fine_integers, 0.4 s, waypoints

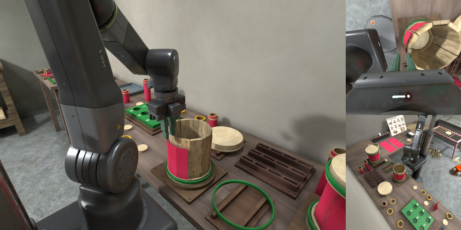R 294 52 1065, 4 0 -100, 100 -2 4, 17. Base. Camera -60 -371 1401, 59 67 -44, 74 -67 -2
29378,5215,106455,22212,21818,393,1675,0,0,0

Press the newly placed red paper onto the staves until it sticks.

31073,5157,104807,22395,21969,-37,3125,-11,23,0
